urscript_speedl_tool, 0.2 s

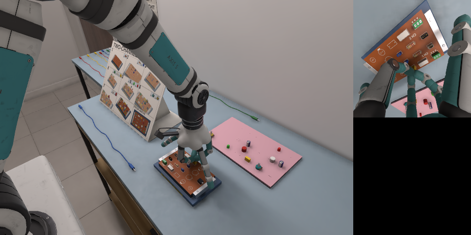R 16 553 492, 0 100 0, 78 0 63, 0, tips 0 -6 133, 110 -36 131, 6 6 134, -6 5 135, -110 -36 132. Base. Camera 1403, -4 61 79, 100 7 0

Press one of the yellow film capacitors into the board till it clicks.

speedl(in_tool([0.000, 0.000, 0.032, 0.00, 0.00, 0.00]), a=5)
rq_move(255)
set_thumb([0.000, 0.000, 0.000])
set_index([-0.009, 0.002, 0.006])
set_middle([0.000, 0.000, 0.000])
set_ring([0.000, 0.000, 0.000])
set_little([0.013, 0.002, 0.009])
set_base([0.000, 0.000, 0.00])
